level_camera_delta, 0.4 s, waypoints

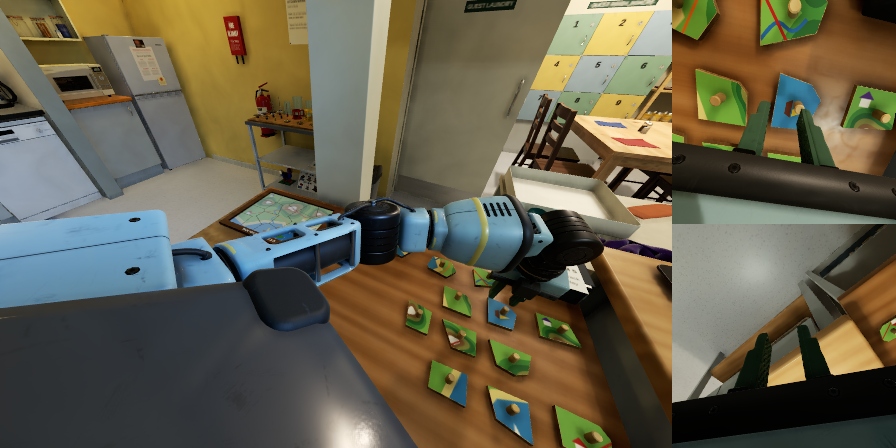R 427 273 -237, 0 100 0, -56 0 83, 30. L 384 447 304, 8 99 15, 87 1 -50, 31. Base. Head 56 38. Camera 513, 0 61 79, 100 0 0

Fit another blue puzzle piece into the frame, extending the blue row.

R500500500 L518508492501516498500 B500500500 E500500
